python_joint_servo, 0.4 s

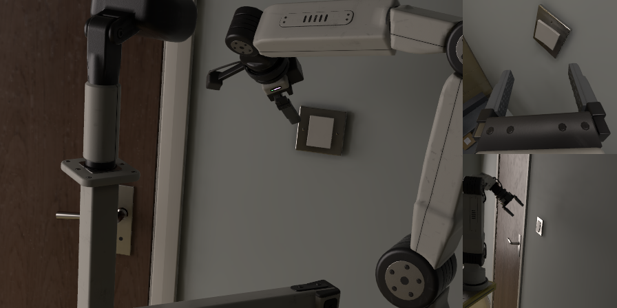R joints -23 -12 112 -50 85 154, 443 -17 1322, 27 -72 -64, 72 -29 63, 68. Camera -530 783 1603, 78 -55 -29, -56 -83 8
arm.servo_j([-0.397, -0.207, 1.954, -0.876, 1.488, 2.688])
arm.gripper.move(0.068)

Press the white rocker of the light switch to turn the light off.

finish()
